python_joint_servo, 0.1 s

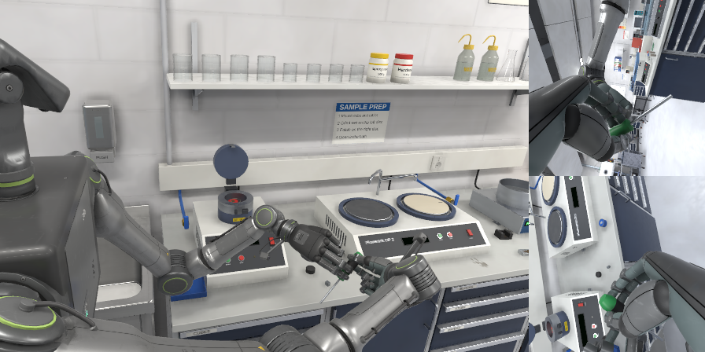R joints 63 -1 48 58 -82 68, 777 134 304, -39 91 -15, 61 14 -78, 19, tips 18 36 148, 28 73 150, 7 73 149, -11 48 71, -25 48 64. L joints 28 15 103 66 -60 -82, 737 132 284, 79 -31 -53, 6 90 -44, 17, tips 17 -38 148, 27 -72 149, 7 -73 149, -12 -51 66, -26 -49 61. Torso joints 914. Camera 263 -644 902, 28 88 -38, 96 -28 5
right.servo_j([1.094, -0.012, 0.833, 1.008, -1.435, 1.183])
right.gripper.move(0.019)
right.move_thumb(0.018, 0.036, 0.148)
right.move_index(0.028, 0.073, 0.150)
right.move_middle(0.007, 0.073, 0.149)
right.move_ring(-0.011, 0.048, 0.071)
right.move_little(-0.025, 0.048, 0.064)
left.servo_j([0.486, 0.265, 1.799, 1.145, -1.048, -1.433])
left.gripper.move(0.017)
left.move_thumb(0.017, -0.038, 0.148)
left.move_index(0.027, -0.072, 0.149)
left.move_middle(0.007, -0.073, 0.149)
left.move_ring(-0.012, -0.051, 0.066)
left.move_little(-0.026, -0.049, 0.061)
torso.move(0.914)

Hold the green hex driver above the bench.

right.servo_j([1.094, -0.011, 0.833, 1.008, -1.436, 1.183])
right.gripper.move(0.004)
right.move_thumb(0.020, 0.055, 0.142)
right.move_index(0.026, 0.061, 0.146)
right.move_middle(0.007, 0.065, 0.145)
right.move_ring(-0.012, 0.049, 0.068)
right.move_little(-0.025, 0.049, 0.061)
left.servo_j([0.486, 0.266, 1.798, 1.145, -1.048, -1.433])
left.gripper.move(0.002)
left.move_thumb(0.018, -0.047, 0.146)
left.move_index(0.027, -0.067, 0.147)
left.move_middle(0.007, -0.069, 0.147)
left.move_little(-0.025, -0.049, 0.061)
